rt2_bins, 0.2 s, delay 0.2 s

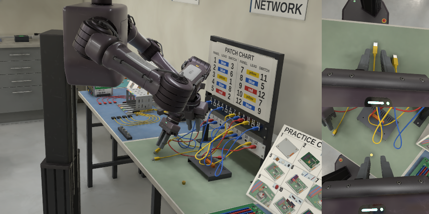R 411 37 264, 14 34 -93, 93 -38 0, 23. L 273 271 77, -40 -21 -89, -47 88 0, 23. Base. Camera 336 -1365 805, -4 95 -31, 100 6 4

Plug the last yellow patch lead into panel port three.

0 128 128 128 128 128 128 202 127 128 121 128 128 128 202 128 128 128
